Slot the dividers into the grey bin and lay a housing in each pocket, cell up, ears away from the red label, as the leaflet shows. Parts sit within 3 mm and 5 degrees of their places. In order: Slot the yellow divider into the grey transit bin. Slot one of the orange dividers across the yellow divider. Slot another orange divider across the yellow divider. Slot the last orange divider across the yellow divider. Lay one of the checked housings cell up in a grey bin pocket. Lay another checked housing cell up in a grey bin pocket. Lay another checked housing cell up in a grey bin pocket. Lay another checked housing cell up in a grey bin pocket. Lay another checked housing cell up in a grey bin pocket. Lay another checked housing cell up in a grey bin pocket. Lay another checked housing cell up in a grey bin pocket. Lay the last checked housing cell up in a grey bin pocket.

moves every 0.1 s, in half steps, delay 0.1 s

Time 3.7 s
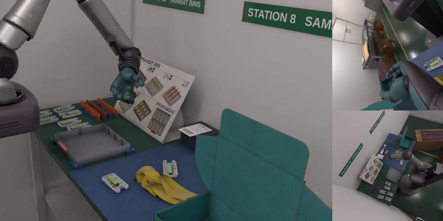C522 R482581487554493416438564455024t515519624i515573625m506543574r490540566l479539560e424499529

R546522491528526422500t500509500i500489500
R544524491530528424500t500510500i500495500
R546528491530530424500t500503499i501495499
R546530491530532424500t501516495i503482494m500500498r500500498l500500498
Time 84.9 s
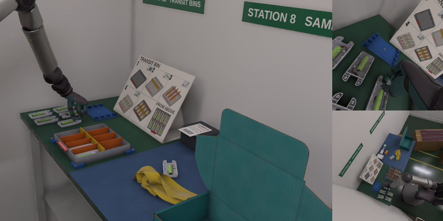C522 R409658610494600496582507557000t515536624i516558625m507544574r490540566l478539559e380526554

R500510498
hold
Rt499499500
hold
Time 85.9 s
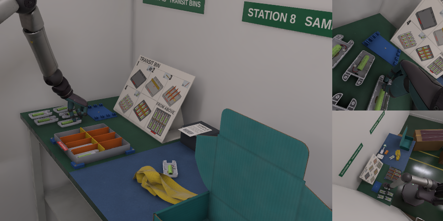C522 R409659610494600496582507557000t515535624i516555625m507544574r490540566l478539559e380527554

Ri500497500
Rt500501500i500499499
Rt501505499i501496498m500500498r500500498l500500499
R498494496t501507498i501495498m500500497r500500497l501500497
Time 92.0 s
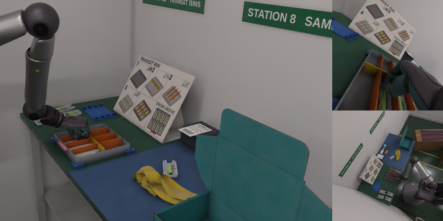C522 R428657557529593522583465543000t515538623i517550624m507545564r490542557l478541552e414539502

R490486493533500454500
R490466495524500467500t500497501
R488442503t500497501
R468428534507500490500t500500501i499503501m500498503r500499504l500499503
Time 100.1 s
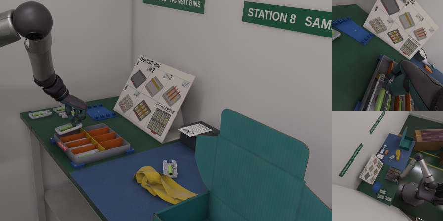C522 R419645568498600500587502549000t515539624i517552625m506545564r490542557l478541552e413535487

R502514500502500498500
R502526500
R500534498
R500538498e512540503
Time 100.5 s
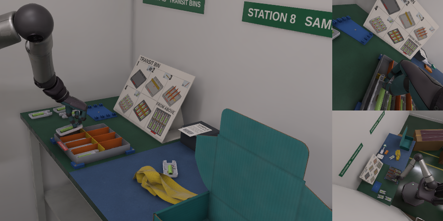C522 R419647568499600500587501550000t515539624i517552625m506545564r490542557l478541552e414537487

R498540498e512544503
R500540498506500492500
R500538498511500483500
R498532496517502475500
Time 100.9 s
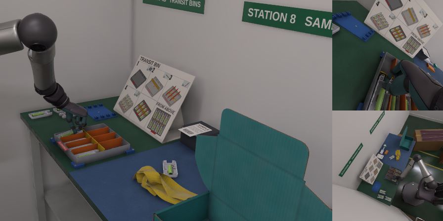C522 R419653568500600501587500550000t515539624i517552625m506545564r490542557l478541552e416544487

R494522496520500473500
R494512498519500475500
R494506498517500479500
hold
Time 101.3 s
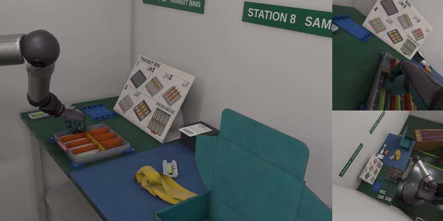C522 R419658568513599510586484549000t514539624i517551625m506545564r490542557l478541552e418555485

R496504498
hold
Rt503506498i501496499
hold
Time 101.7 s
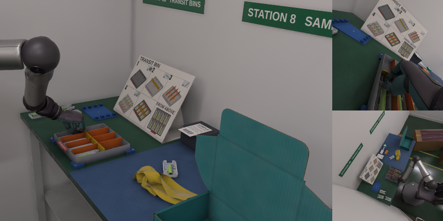C522 R419657568518597514585477547000t514540624i517551625m506545564r490542557l478541552e418558484

hold
R496502496511500483500t501503499i500498499e501536488
R494500496520500469500t499500500i499500500
R492496494530500458500t500498500i500502500
R490494493531500452500t500496500i500504500e496592492
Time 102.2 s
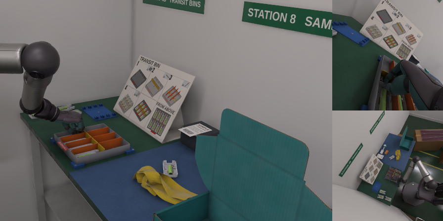C522 R419657568526594520583467546000t513539624i517551625m506545564r490542557l478541552e418561483

R490492493533500452500t500497500
R490488493533500454500
R496464492524500467500t500496501
R507436488511498479500t500496500
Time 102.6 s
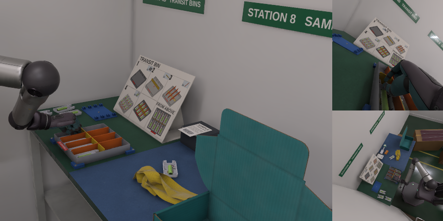C522 R419655568548580535571441538000t513537624i517555625m506545564r490542557l478541552e417574482

R546418467491490484500t501499500i499502500m500500502r500499502l500499502
R585416443471480482500i499503501m500501504r500499504l501497503e491340446
R620430423454470471500m500499507l500499505e479314443
R635444410446462463500t501500500m500500504e465324454
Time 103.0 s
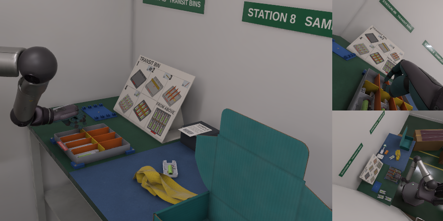C522 R427643563554577534562436545001t514535624i516557625m506545567r490541560l479539554e417563478

R641458406445460453500m500500502r500500502l500500502e462358466
R639464406451460451500m500500502r500500502l500500502e464398470
R623472415463468456500m500500502r500500502
R602476428476476465500m500500502r500500502l501500502
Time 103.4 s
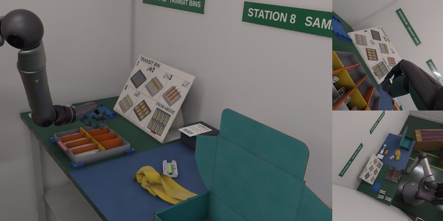C522 R450636548566570526533441574001t515535624i516558626m506544571r490541563l478539557e412539471

R565484452487486479500m500500502r500500502
R533490474l501500501
Rr500500501l500500501
Rm500499501r500499501
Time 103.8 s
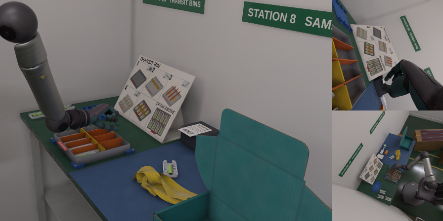C522 R461633541572564527520444580001t515535624i516558626m506544573r490541565l479539559e410534468

hold
Rr500499501
B504498500
B514491500
B527483500
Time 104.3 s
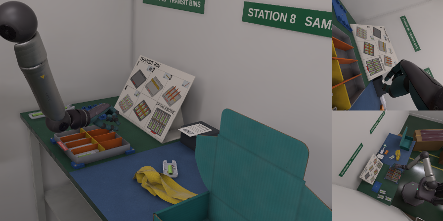C522 R462633541572564527519444580000t515535624i516558626m506543574r490540566l478539560e410534468

B537476500
B539475500
B532480500
B518489500
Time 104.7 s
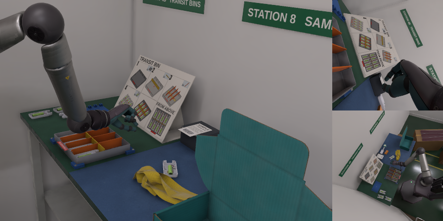C522 R480633542572564527520444580000t515535624i516558626m506543574r490540566l478539560e426534469

hold
hold
hold
hold
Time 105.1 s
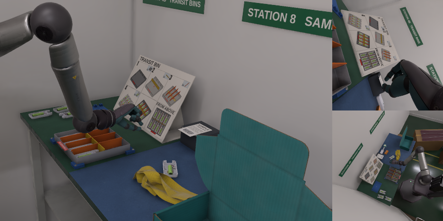C522 R482633542573563527519444580000t515535624i516558626m506543574r490540566l478539560e431534469

hold
R500500500
hold
hold
R519504487495496510500
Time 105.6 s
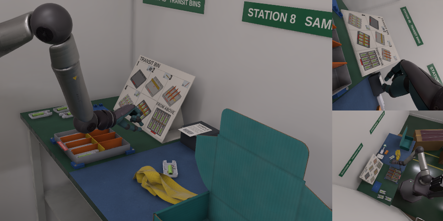C522 R483633542572564527520444580000t515535624i516558626m506543574r490540566l478539560e431534469

R541508476489490521500
R564512464480482535500
R574514458473478546500
R577514453469476550500
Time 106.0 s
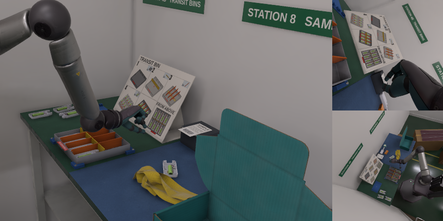C522 R487635540565571527520449584000t515535624i516558626m506543574r490540566l478539560e430531470

R573514454467478550500
R572516456465478548500e516488605
R572522458463476550500e528514647
R574528462459474554500e539556654
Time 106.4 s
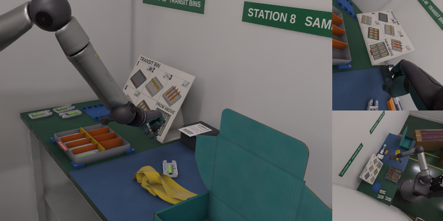C522 R499638532540589521519470593000t515535624i516558626m506543574r490540566l478539560e430527477

R566542466457474555500
R556558471457476551500
R537566480464482540500
R520566491475488525500
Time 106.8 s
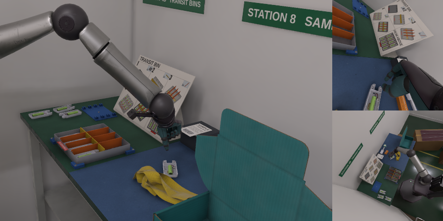C522 R509645526511599504509495599000t515535624i516558626m506543574r490540566l478539560e436539498

R506548498487494513500
hold
hold
R496502500
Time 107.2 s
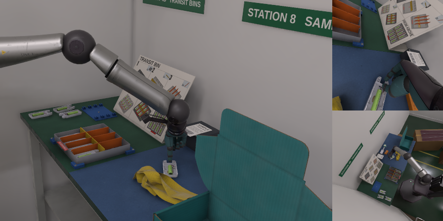C522 R512654525500600493504507600001t515535624i516558626m506543574r490540566l478539560e439555503

hold
hold
R498498500
R500504500
R500508500
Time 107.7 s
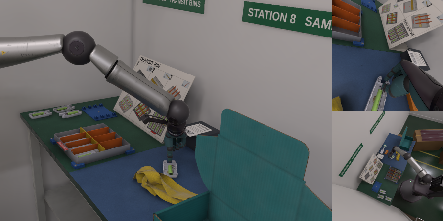C522 R512655525500600493504507600001t515535624i516558626m506543574r490540566l478539560e439555503

R500512500
R500512500
R498514498500502500500
R498514498
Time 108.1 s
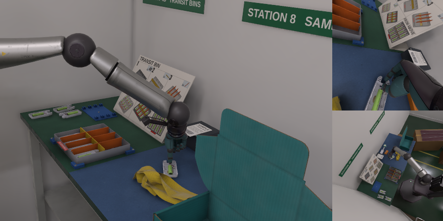C522 R512656525500600493504507600001t515535624i516558626m506543574r490540566l478539560e439557503

R498514500
R498512500
R498510500
hold
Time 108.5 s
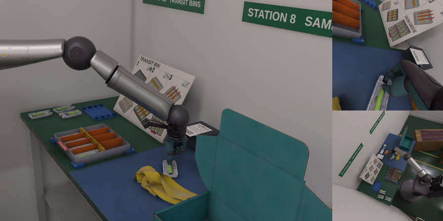C522 R512659525500600493505507600000t515535624i516558626m506543574r490540566l478539560e439559502

hold
hold
Ri501495500
hold
Ri501494500
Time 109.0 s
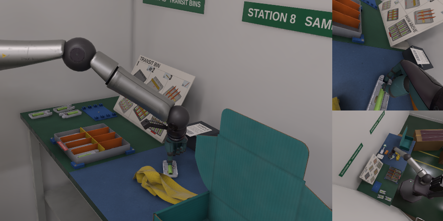C522 R512659525500600493505507600000t515536624i516557626m506543574r490540566l478539560e439560502

Rt500502500i500497499
R496500500t501507498i501494497m500500497r500501498l500500498
R496490500r500500497l501500497
R496474500t501508498i501495498m500500497
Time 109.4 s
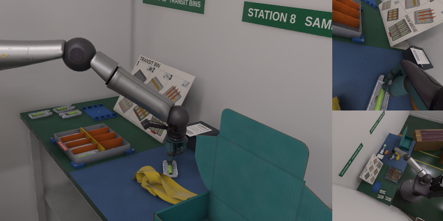C522 R512659524500600493505507600000t515536624i517551625m506543574r490540566l478539559e439560502

R498448500m500500497r500500497l501501497
R498428498t500506499m500500497r500500497
R498424500m500500497l500500498
R496434500i501493498m500500497r500500497l500500498e494452498
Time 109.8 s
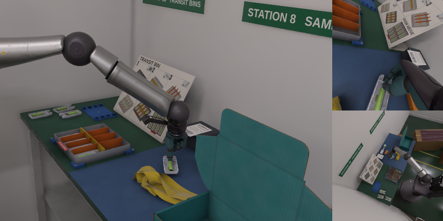C522 R512653524500600493505507600000t515538624i517551625m506543569r490540562l479540556e439555503

R498456500
Rt501506498m500500497r500501498l500501498
hold
hold
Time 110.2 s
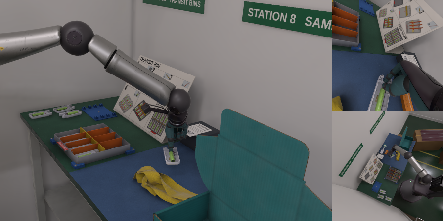C522 R512645524500600493505507600000t515538624i517551625m506543566r490540559l479540553e438548503

Rt501507498m500501499r500501499l500501499
hold
hold
Rr499501499
R496496500
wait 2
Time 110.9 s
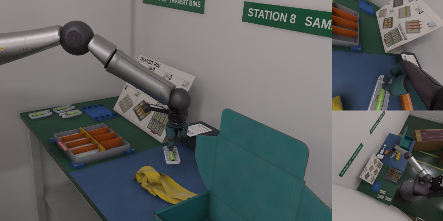C522 R512645524500600493505507600000t515538624i517551625m506544564r490542557l478541552e438548503

R496498500
hold
hold
R479486511502510500500
R457474522502524500500
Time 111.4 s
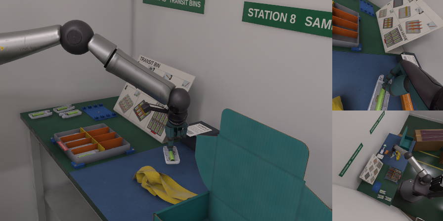C522 R512645525500600493505507600000t515538624i517551625m506544564r490542557l478541552e438548503

R426472540504544500500
R403480550504560500500
R389490556506574500500
R385496557506580500500e442386507
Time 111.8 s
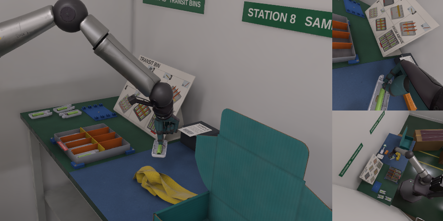C522 R501641531499600496529504596000t515538624i517551625m506544564r490542557l478541552e433532506

R398498546504572500500e452412493
R418500535502556500500e467440484
R439500524500542500500e479462477
R451500521500534500500e488476463
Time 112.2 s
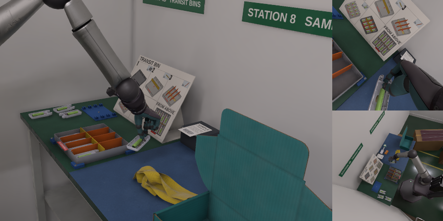C522 R486641539499600500562501578000t515538624i517551625m506544564r490542557l478541552e425517506

R453500521500532500500e489480477
R447500523500532502500e480478529
R437502528502536502500e460474600
R430502536502540500500e440478650
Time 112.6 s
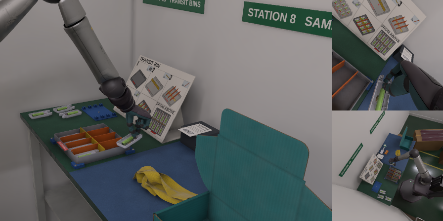C522 R479641542498600500575501566000t515538624i517551625m506544564r490542557l478541552e422513503

R430504536502542496500e429486660
R440510532500536496500t502507498e436502640
R451518523500526496500e452514609
R469518514
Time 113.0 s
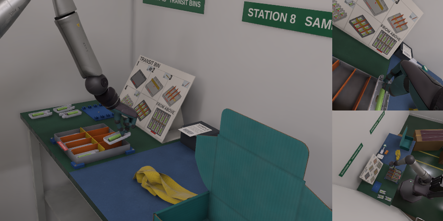C522 R468643548499600501587500549000t515538624i517551625m506544564r490542557l478541552e413510526

hold
hold
hold
hold
